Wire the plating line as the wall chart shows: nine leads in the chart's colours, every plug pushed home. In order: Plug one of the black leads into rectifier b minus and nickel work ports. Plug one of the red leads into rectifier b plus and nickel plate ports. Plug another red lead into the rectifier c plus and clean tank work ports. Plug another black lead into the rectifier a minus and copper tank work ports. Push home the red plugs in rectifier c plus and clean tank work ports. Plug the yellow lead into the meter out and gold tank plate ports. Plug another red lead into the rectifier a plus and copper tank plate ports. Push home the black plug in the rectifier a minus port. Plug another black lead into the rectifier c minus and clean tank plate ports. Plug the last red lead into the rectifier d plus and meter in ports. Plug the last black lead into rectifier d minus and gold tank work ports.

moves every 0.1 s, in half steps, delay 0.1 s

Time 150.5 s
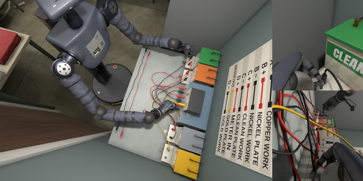C575 R556727276581556485531479593003t516533624i516559625m506544569r490540564l478541556e433703266 L596728376540582459428500430000t515464623i516443625m506456571r490459562l479460556e495723416

R474472500t499494500i499508500m500500502r500500502 L482462516i499489500m500500502r500501504l500500502
R464460502t500498500i500503500m500500502r500500501 L470454528502502501500i499496500m500500502
R466460498500506500500m500500502l500500501 L464458528506504501500r500500501
R471468492499512502500m500500502 L463468521512508503500t500501500m500500502l500500501
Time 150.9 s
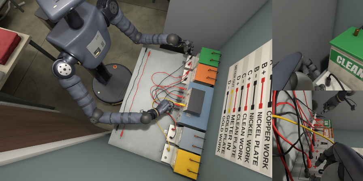C575 R550720276581556484533479592012t515528624i515566625m506544572r490540566l478541558e426701261 L590719381539583460427501431011t515471624i515434625m506456573r490460566l478460558e494723419

R476476481498516504500 L461482509522512505500
R476480474498522504500m500500502l501499502 L462490503528514506500e507496525
R475484472499526502500 L459494499530516507500
R475486472499526502500l501499500 L459496499532518507500
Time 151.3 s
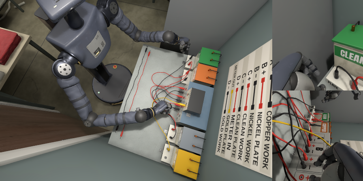C575 R545716271577558473545481587012t515528624i515566625m506544574r490540566l478540559e421699256 L583717382533590471422509439012t515472624i515434625m507456574r490460566l478460559e494723422

R473488471498526504500l500499500 L460496498534518508500
R472488468498526504500 L461494498534518508500
R470488469498526504500 L461492500534518508500
R468486469498528504500 L461492500532518507500
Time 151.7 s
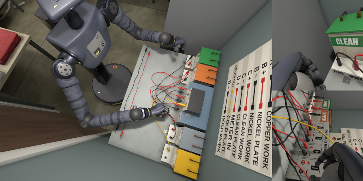C575 R538713263568559456564483575012t515528624i515566625m506544574r490540566l478539560e414701255 L572716383525597493413519455012t515472624i515434625m507456574r490460566l478460559e497721427

R465486470498528504500 L462490501532518507500
R463486471498528504500 L464490502534518508500
R461486470498528505500 L465488500534518508500
R459488469498528505500 L463486499532518507500
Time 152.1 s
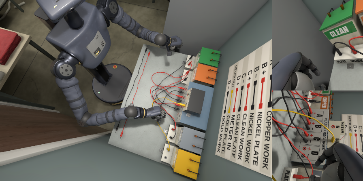C575 R529710256555561443578486561012t515528624i515566625m506544574r490540566l478539560e409704257 L564714384520597514406523473012t515472624i515434625m507456574r490460566l478460559e500718429

R456488470498528504500 L462486501532518507500e495506481
R452494470498528504500 L462492503532516507500e463530449
R446504470498530504500 L454504502532516507500e446540448
R439516469498532505500 L446514503532516507500e445536467
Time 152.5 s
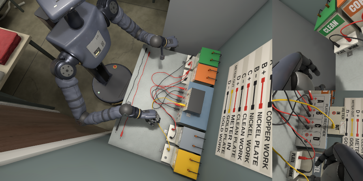C575 R518709249540561432590489543012t515528624i515566625m506544574r490540566l478539560e404707259 L555712385518592534403522491012t515472624i515434625m507456574r490460566l478460559e494723422

R432528470498534505500 L441524505532516507500e446530489
R427536472498536505500 L437534505530516507500e443526506
R422540473498536505500 L434538506530516507500e440526513
R420540474498536505500 L433538503530516507500e434524511
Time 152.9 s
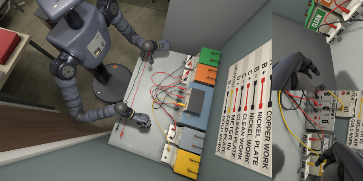C575 R502716242518561423598493518012t515528624i515566625m506544574r490540566l478539560e395711262 L542718387519583552402518508012t515472624i515434625m507456574r490460566l478460559e482729422

R416540477498536505500 L433538503530516507500e435522513
R415540480496538505500 L433536503530516507500e433518512
R411540483497538507500 L436534502530516507500e443512516
R412538488497536507500 L438534501530514507500e444508517
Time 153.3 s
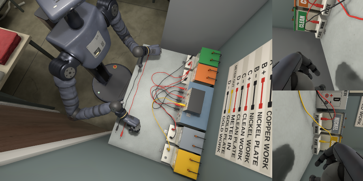C575 R482724237494560420600497491012t515528624i515566625m506544574r490540566l478539560e384715268 L527725388523571567403510523012t515472624i515434625m507456574r490460566l478460559e468733425

R419534491498532505500 L443532501525514507500e441508511
R428530495498528504500 L451528498522512505500e439508506
R449522497498520504500 L466518498516508503500e452504501
R470512498498512504500 L480512500510504502500e468500499
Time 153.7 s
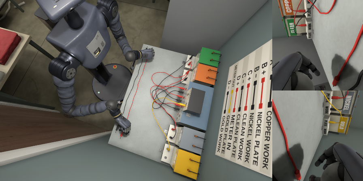C575 R466730235477559422596499471012t515528624i515566625m506544574r490540566l478539560e376716272 L517731388527559576405502532012t515472624i515434625m507456574r490460566l478460559e456734427

R487506499499506502500 L493506501e483500499
hold
L500500500
hold
hold
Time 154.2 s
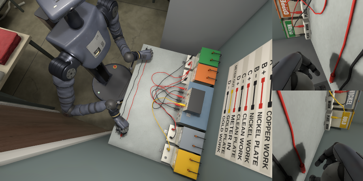C575 R464731235474558423595500468012t515528624i515566625m506544574r490540566l478539560e375716273 L516731388527558577405501533012t515472624i515434625m507456574r490460566l478460559e454734427

Re505518524
Re508536552
Re512544567
Re517542571
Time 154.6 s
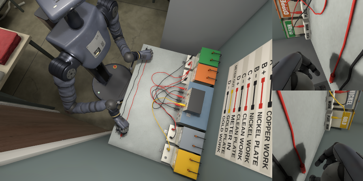C575 R464731235474558423595500468012t515528624i515566625m506544574r490540566l478539560e377723282 L516731388527558577405501533012t515472624i515434625m507456574r490460566l478460559e454734427

Re521538572
Re525534572
Re529530574
Re526522561
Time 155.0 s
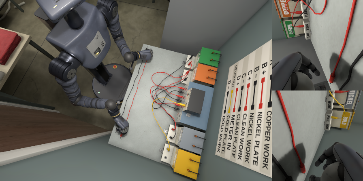C575 R464731235474558423595500468012t515528624i515566625m506544574r490540566l478539560e382730298 L516731388527558577405501533012t515472624i515434625m507456574r490460566l478460559e454734427

hold
hold
hold
hold
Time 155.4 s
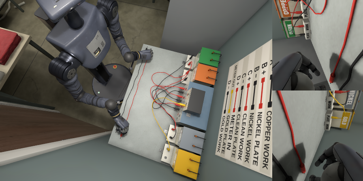C575 R464731235474558423595500468012t515528624i515566625m506544574r490540566l478539560e384731302 L516731388527558577405501533012t515472624i515434625m507456574r490460566l478460559e454734427

hold
R499508497 L502508505502500501500
R496518494500502500500 L502516510
R496528489 L503526512502500501500
